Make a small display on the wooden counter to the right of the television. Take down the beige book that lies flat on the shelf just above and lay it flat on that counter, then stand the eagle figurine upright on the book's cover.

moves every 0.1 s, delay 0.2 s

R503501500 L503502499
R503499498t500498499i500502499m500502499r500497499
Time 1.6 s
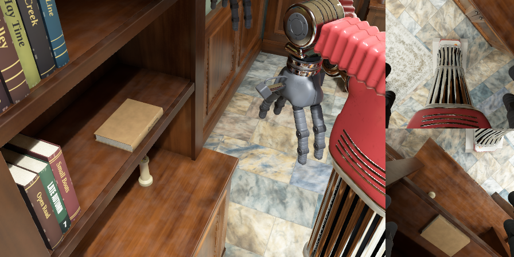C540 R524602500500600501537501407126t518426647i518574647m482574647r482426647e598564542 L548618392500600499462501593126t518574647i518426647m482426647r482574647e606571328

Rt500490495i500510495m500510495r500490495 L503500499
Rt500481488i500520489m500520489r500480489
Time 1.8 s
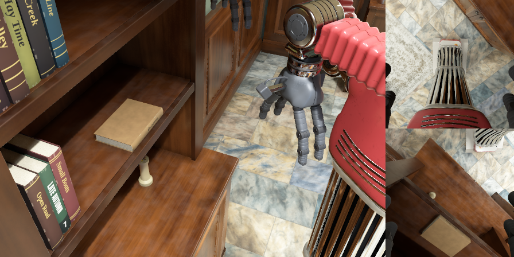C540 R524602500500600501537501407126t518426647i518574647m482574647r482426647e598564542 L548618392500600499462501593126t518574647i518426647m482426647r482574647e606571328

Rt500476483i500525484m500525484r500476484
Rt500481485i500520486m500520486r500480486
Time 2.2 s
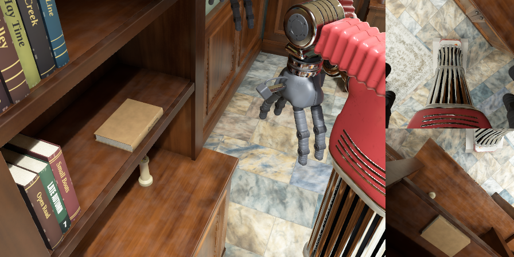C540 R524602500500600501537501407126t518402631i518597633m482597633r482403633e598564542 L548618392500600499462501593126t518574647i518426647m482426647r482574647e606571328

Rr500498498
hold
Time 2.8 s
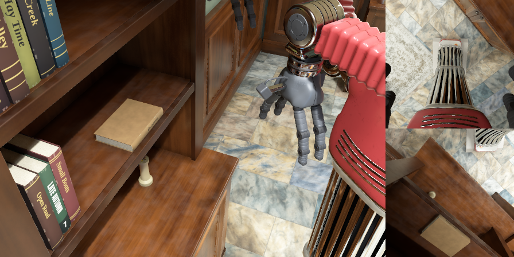C540 R524604501499600502539502408126t518402630i518599631m482599631r482401631e598565543 L548618392500600499462501593126t518574647i518426647m482426647r482574647e606571328

R498538510503488504500i500501499m500501499r500501500
R497545512504486504500t500507504i500495503m500495503r500506504
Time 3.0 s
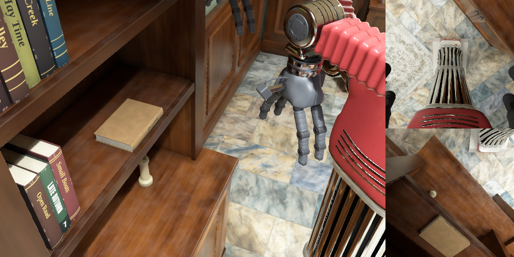C540 R523610502497600503545504411126t518404631i518596633m482596633r482404633e598568546 L548618392500600499462501593126t518574647i518426647m482426647r482574647e606571328

R497548512503485505500t500501501i500499501m500499501r500500501
R497549512503484506500t500502501i500495503m500495503r500505503
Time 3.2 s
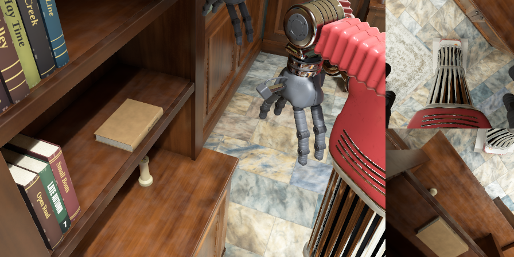C540 R521620505493600505554508416126t518406633i518596633m482596633r482406634e597573551 L548618392500600499462501593126t518574647i518426647m482426647r482574647e606571328

R497548511503484506500t500498499i500500499m500500499r500498499
R497548509502483506500
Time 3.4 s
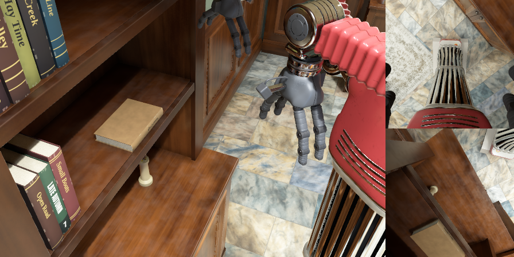C540 R519631508488599506563512424126t518407634i518594634m482594634r482407635e597581556 L548618392500600499462501593126t518574647i518426647m482426647r482574647e606571328

R494548505501483507500r500497498
R491547502501483507500
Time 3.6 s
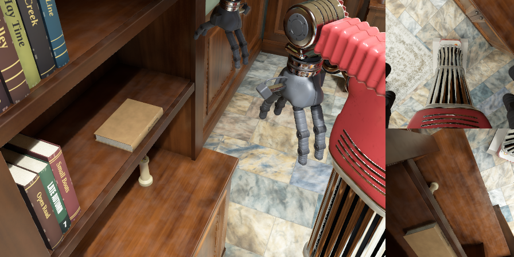C540 R518641510483598506572516432126t518407633i518593634m482593634r482407635e597588560 L548618392500600499462501593126t518574647i518426647m482426647r482574647e606571328

R486544496500483506500
R478539489498484505500
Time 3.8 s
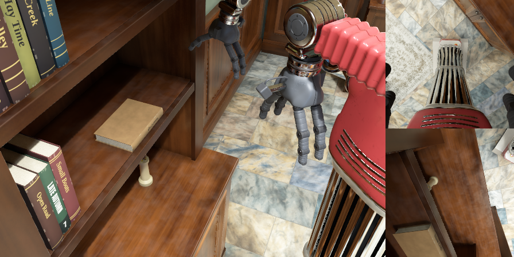C540 R515652510478597503579520442126t518406633i518593634m482593634r482406634e597592562 L548618392500600499462501593126t518574647i518426647m482426647r482574647e606571328

R477530487497488504500
R484516490498494503500
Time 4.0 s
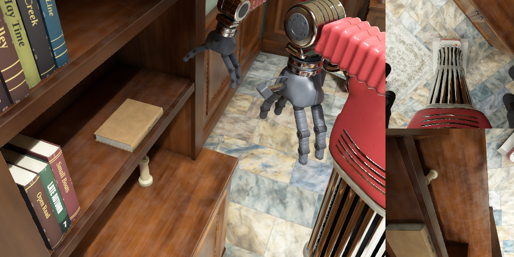C540 R510661508474597499585522452126t518406633i518593634m482593634r482406634e592596563 L548618392500600499462501593126t518574647i518426647m482426647r482574647e606571328

R490506492498497502500
R493504493499497501500
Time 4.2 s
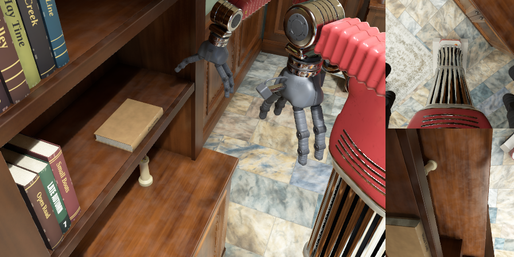C540 R505665505473596496587522456126t518406633i518593634m482593634r482406634e588600563 L547618392500600499462501593126t518574647i518426647m482426647r482574647e606571328

R493505494499497501500
R493506494499497501500e469536497
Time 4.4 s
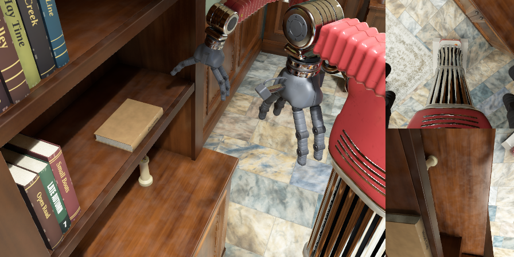C540 R502666504473596494588522457126t518406633i518593634m482593634r482406634e585603563 L548618392500600499462501593126t518574647i518426647m482426647r482574647e606571328

R492504496499498501500e473516493
R492499495498499501500e476505491
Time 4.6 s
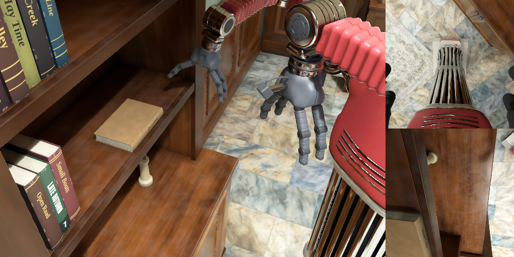C540 R499667502473596493588522458126t518406633i518593634m482593634r482406634e581607563 L548618392500600499462501593126t518574647i518426647m482426647r482574647e606571328

R493499494497499501500
R495505495498499499500e476495487
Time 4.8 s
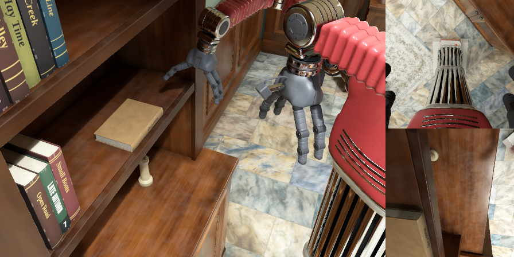C540 R496667501473596492588522459126t518406633i518593634m482593634r482406634e578608562 L548618392500600499462501593126t518574647i518426647m482426647r482574647e606571328

R493505495498499500500e477480483
R492504494498499500500e478467479
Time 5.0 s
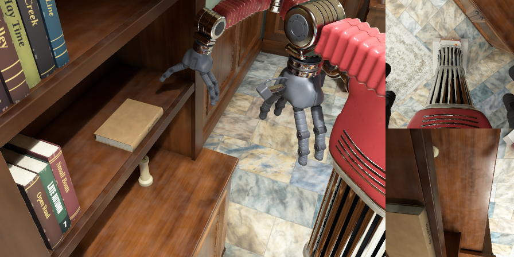C540 R493668499474596491589520459126t518406633i518593634m482593634r482406634e575610561 L548618392500600499462501593126t518574647i518426647m482426647r482574647e606571328

R489502492498499500500e475461474
R478503486497498499500e463453459
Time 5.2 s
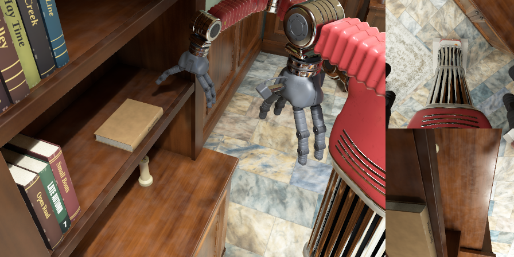C540 R490670497474596489589520460126t518406633i518593634m482593634r482406634e573606558 L548618392500600499462501593126t518574647i518426647m482426647r482574647e606571328

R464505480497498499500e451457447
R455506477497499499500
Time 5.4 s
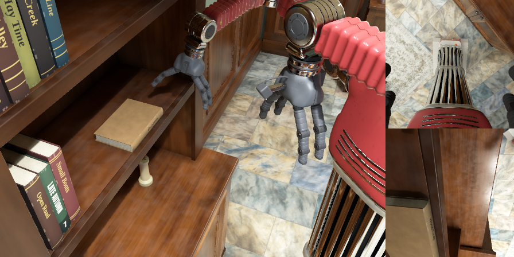C540 R485670495475596486590518460126t518406633i518593634m482593634r482406634e569597553 L548618392500600499462501593126t518574647i518426647m482426647r482574647e606571328

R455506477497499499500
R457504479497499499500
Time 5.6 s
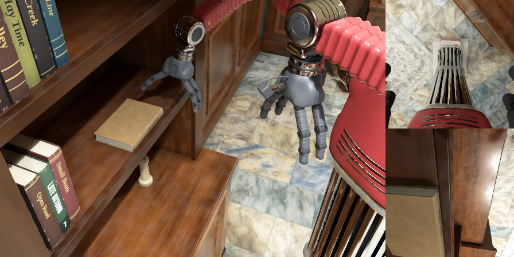C540 R475672489476596485591516461126t518406633i518593634m482593634r482406634e560590543 L548618392500600499462501593126t518574647i518426647m482426647r482574647e606571328

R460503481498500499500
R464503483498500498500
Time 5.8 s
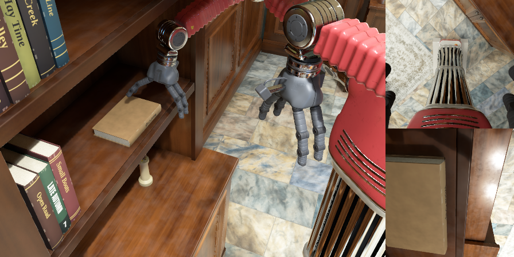C540 R464673484478596483591514462126t518406633i518593634m482593634r482406634e552590535 L547618392500600499462501593126t518574647i518426647m482426647r482574647e606570328

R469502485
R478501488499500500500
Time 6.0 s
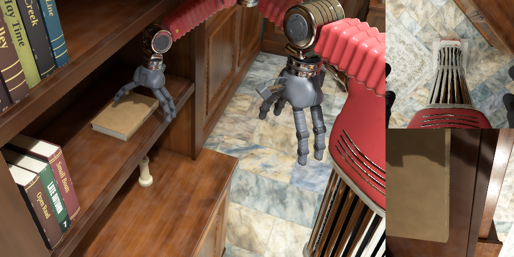C540 R455674481480596481592511461126t518406633i518593634m482593634r482406634e545592526 L548618392500600499462501593126t518574647i518426647m482426647r482574647e606570328

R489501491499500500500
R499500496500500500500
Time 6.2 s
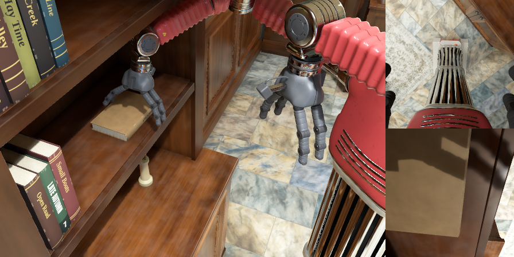C540 R449675478481596480592510462126t518406633i518593634m482593634r482406634e541594520 L548618392500600499462501593126t518574647i518426647m482426647r482574647e606570328

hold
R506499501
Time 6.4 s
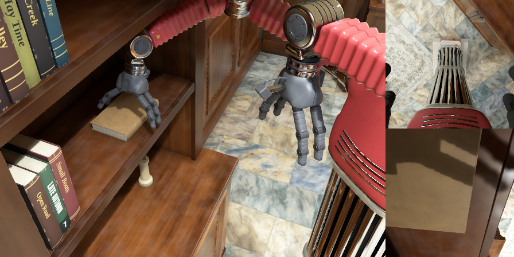C540 R447675476482596480592509462126t518406633i518593634m482593634r482406634e539595519 L548618392500600499462501593126t518574647i518426647m482426647r482574647e606570328

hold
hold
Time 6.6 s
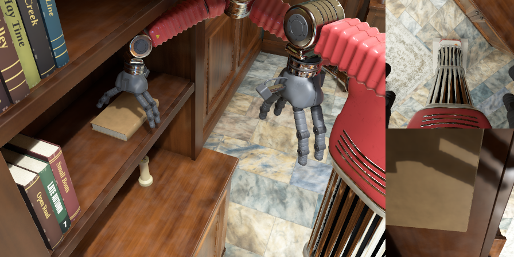C540 R447674477481596480592510461126t518406633i518593634m482593634r482406634e539595519 L548618392500600499462501593126t518574647i518426647m482426647r482574647e606570328

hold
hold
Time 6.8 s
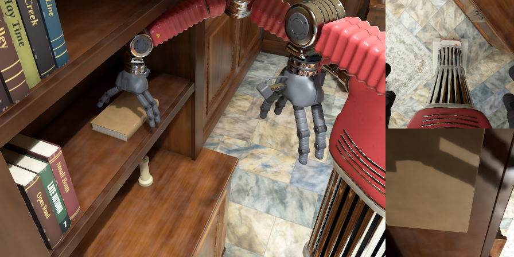C540 R447674477481596480592510461126t518406633i518593634m482593634r482406634e539595519 L548618392500600499462501593126t518574647i518426647m482426647r482574647e606570328

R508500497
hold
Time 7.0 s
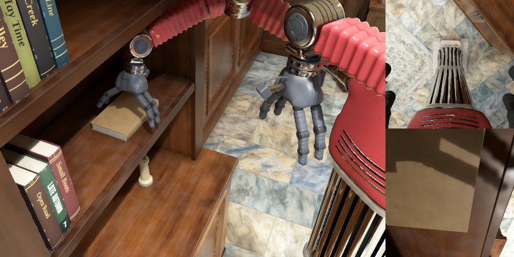C540 R447675477481596480592510461126t518406633i518593634m482593634r482406634e539595519 L548618392500600499462501593126t518574647i518426647m482426647r482574647e606570328

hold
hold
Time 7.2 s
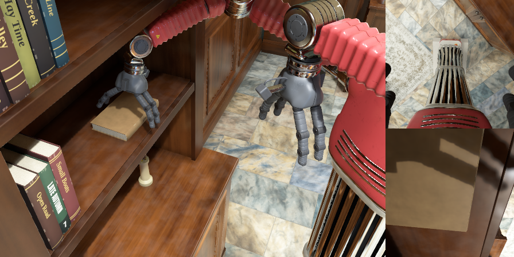C540 R447674476481596480592510461126t518406633i518593634m482593634r482406634e540595519 L548618392500600499462501593126t518574647i518426647m482426647r482574647e606570328

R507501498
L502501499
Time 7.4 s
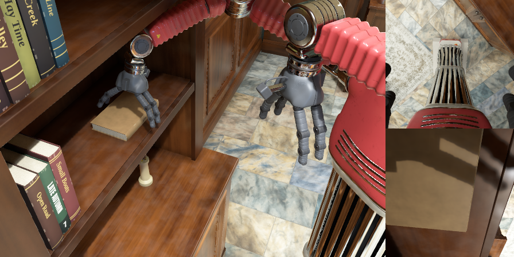C540 R447674477481596480592510461126t518406633i518593634m482593634r482406634e540595519 L548618392500600499462501593126t518574647i518426647m482426647r482574647e606570328

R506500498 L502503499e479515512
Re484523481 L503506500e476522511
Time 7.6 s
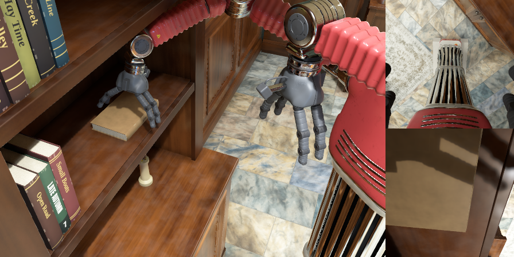C540 R448675477481596480592510461126t518406633i518593634m482593634r482406634e540595519 L548618392500600499462501593126t518574647i518426647m482426647r482574647e606570328

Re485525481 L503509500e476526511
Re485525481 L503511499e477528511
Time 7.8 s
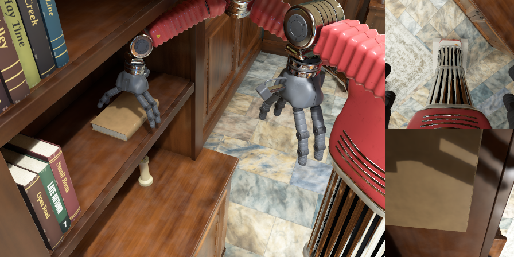C540 R447674476481596480592510461126t518406633i518593634m482593634r482406634e540596519 L548619392500600499462501593126t518574647i518426647m482426647r482574647e604574327

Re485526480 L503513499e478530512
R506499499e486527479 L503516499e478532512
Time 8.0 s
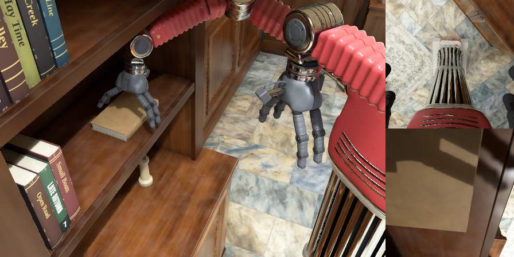C540 R447675477481596480592510461126t518406633i518593634m482593634r482406634e540598519 L548621392500600499462501593126t518574647i518426647m482426647r482574647e603578327

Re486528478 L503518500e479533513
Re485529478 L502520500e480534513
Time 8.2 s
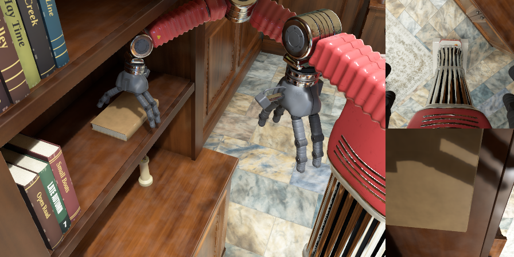C540 R447674477481596480592510461126t518406633i518593634m482593634r482406634e541600519 L548625392500600499462501593126t518574647i518426647m482426647r482574647e601584326

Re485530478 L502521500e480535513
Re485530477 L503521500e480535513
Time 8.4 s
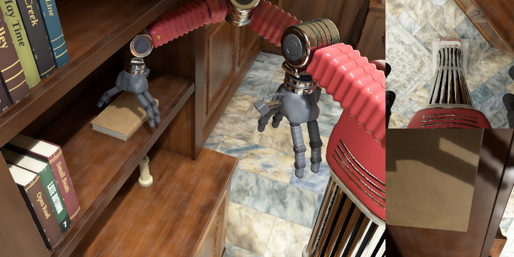C540 R447674477481596480592510461126t518406633i518593634m482593634r482406634e541603519 L548629392500600499462501593126t518574647i518426647m482426647r482574647e600590326

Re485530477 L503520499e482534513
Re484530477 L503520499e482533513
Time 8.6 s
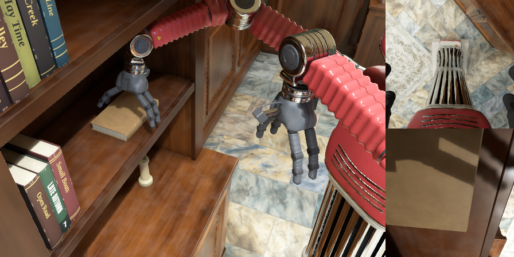C540 R447674477481596480592510461126t518406633i518593634m482593634r482406634e542606518 L548634392500600499462501593126t518574647i518426647m482426647r482574647e598596326

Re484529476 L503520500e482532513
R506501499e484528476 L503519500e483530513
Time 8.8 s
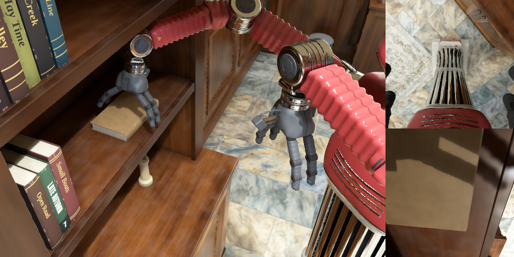C540 R447674477481596480592510461126t518406633i518593634m482593634r482406634e542609518 L548638392500600499462501592126t518574647i518426647m482426647r482574647e597602326

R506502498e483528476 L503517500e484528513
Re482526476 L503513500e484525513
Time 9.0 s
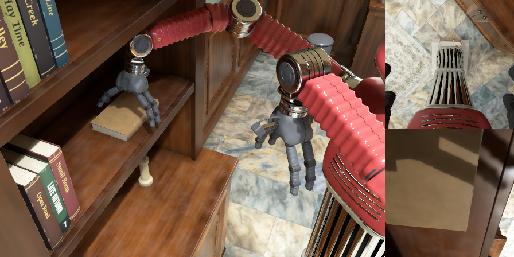C540 R447674477481596480592510461126t518406633i518593634m482593634r482406634e543612517 L548643392500600499462501593126t518574647i518426647m482426647r482574647e596608325

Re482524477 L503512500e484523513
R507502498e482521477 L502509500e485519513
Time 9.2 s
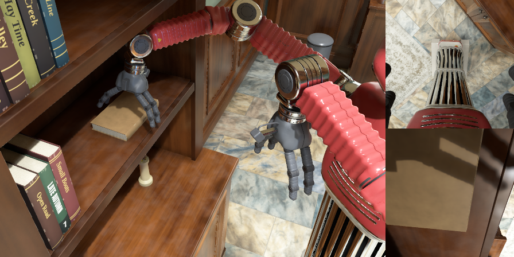C540 R447674477481596480592510461126t518406633i518593634m482593634r482406634e543614517 L548645392500600499462501592126t518574647i518426647m482426647r482574647e595612325

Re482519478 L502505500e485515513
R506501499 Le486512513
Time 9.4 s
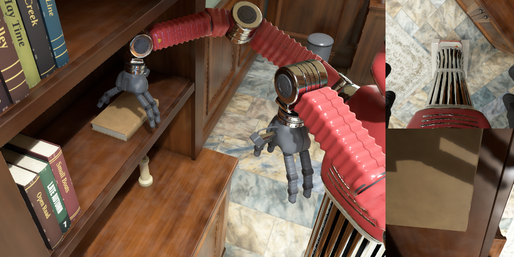C540 R447674476481596480592510461126t518406633i518593634m482593634r482406634e543615517 L548647392500600499462501593126t518574647i518426647m482426647r482574647e594615326

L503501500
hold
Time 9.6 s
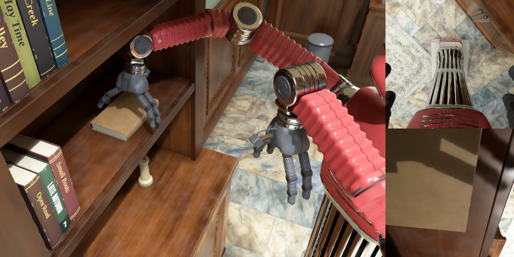C540 R448674476481596480592510461126t518406633i518593634m482593634r482406634e543616517 L548648392500600499462501593126t518574647i518426647m482426647r482574647e593617326

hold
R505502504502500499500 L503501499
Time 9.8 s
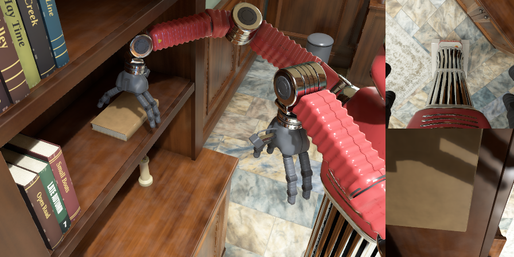C540 R447674477481596480592510461126t518406633i518593634m482593634r482406634e543616517 L548648392500600499462501593126t518574647i518426647m482426647r482574647e593617326

R503503510503501498500
R500505517504501497500
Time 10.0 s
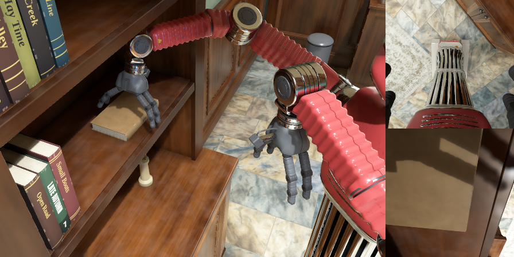C540 R447674477481596481592510461126t518406633i518593634m482593634r482406634e543616516 L548648392500600499462501593126t518574647i518426647m482426647r482574647e593617326

R500507522506501496500
R503508517505500496500
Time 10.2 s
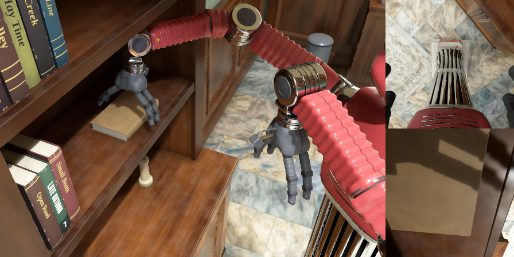C540 R446675482482597483591510460126t518406633i518593634m482593634r482406634e542617515 L548648392500600499462501593126t518574647i518426647m482426647r482574647e593617326

R506508508504499497500
R510508500
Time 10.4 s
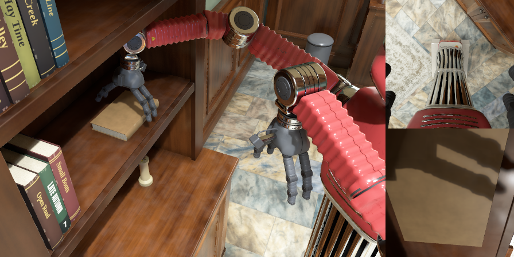C540 R443675488484598487591509459126t518406633i518593634m482593634r482406634e540618513 L548648392500600499462501593126t518574647i518426647m482426647r482574647e593617326

hold
hold
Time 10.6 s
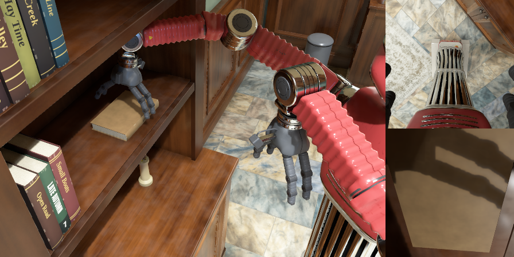C540 R442675490484598488590510458126t518406633i518593634m482593634r482406634e540619512 L548648392500600499462501593126t518574647i518426647m482426647r482574647e593617326

hold
hold
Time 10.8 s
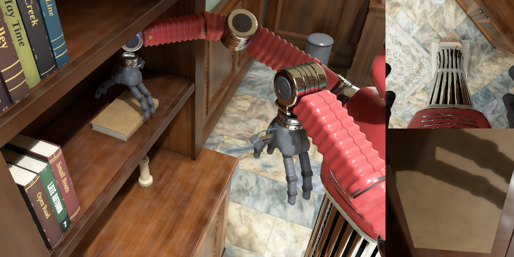C540 R442675490484598488590510458126t518406633i518593634m482593634r482406634e540619513 L548648392500600499462501593126t518574647i518426647m482426647r482574647e593617326

hold
hold
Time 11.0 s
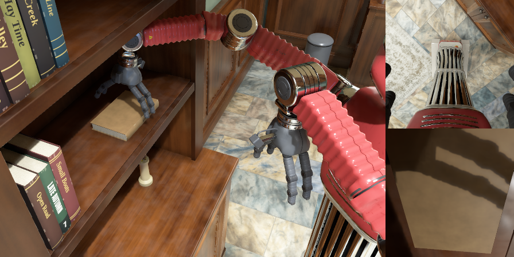C540 R442675490484598488590510458126t518406633i518593634m482593634r482406634e540619513 L548648392500600499462501593126t518574647i518426647m482426647r482574647e593617326

R514508492
hold
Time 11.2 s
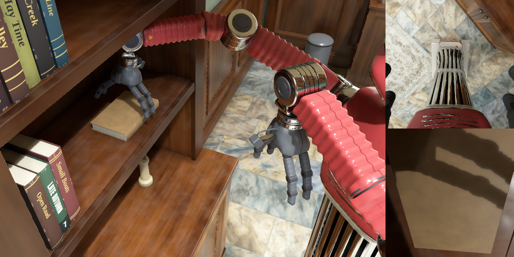C540 R442675490484598488590510458126t518406633i518593634m482593634r482406634e540619513 L548648392500600499462501593126t518574647i518426647m482426647r482574647e593617326

hold
hold
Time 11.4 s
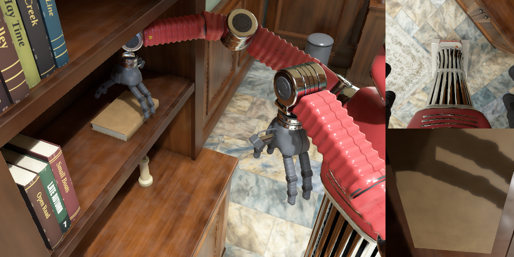C540 R442675490484598488590510458126t518406633i518593634m482593634r482406634e540619513 L548648392500600499462501593126t518574647i518426647m482426647r482574647e593617326

R515513490501497495500t500501501i500498502m500498502r500501500
R516518490500497493500t500505504i500494504m500494504r500504502
